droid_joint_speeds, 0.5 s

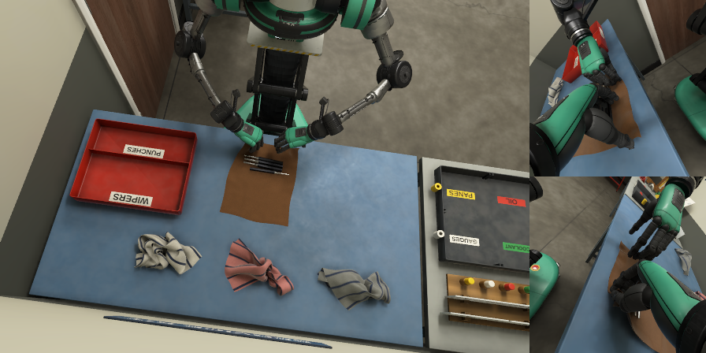R joints 15 29 -30 106 60 -74 -50, 383 -66 844, 1 3 -100, 14 99 3, 0, tips 16 46 122, 23 55 126, 4 53 124, -13 49 122, -28 51 109. L joints 26 42 -42 110 72 -68 -43, 385 79 880, 1 -2 -100, -11 99 -2, 83, tips 15 1 126, 21 -97 126, 4 -97 126, -13 -95 122, -28 -96 106. Torso joints 330. Base. Camera 997 -25 2083, -36 2 -93, -13 99 7

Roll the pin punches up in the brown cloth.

[0.00, 0.00, 0.00, 0.00, 0.00, 0.00, 0.00, 1.00, 0.000, 0.000, 0.000, 0.000, 0.000, 0.000, 0.000, 0.000, 0.000, 0.000, 0.000, 0.000, 0.000, 0.000, 0.000, -0.04, -0.03, -0.03, -0.08, -0.03, 0.08, -0.06, 0.39, 0.001, -0.017, -0.003, 0.000, 0.022, -0.002, -0.002, 0.028, 0.000, 0.000, 0.024, 0.000, 0.001, 0.020, 0.006, 0.000, 0.000, 0.000, 0.000]
